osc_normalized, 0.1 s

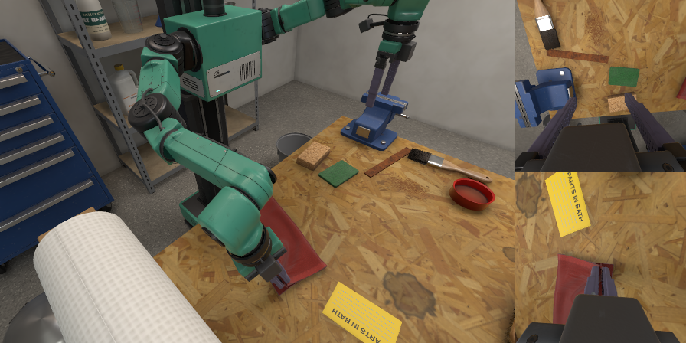R 612 -348 41, 23 29 -93, -25 -91 -34, 5. L 537 126 231, 0 0 -100, 0 -100 0, 80. Camera 743 -539 540, -52 52 -67, 72 69 -2

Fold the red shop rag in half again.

[0.006, -0.004, -0.008, 0.000, 0.000, 0.000, 0.56, 0.000, 0.000, 0.000, 0.000, 0.000, 0.000, -1.00]
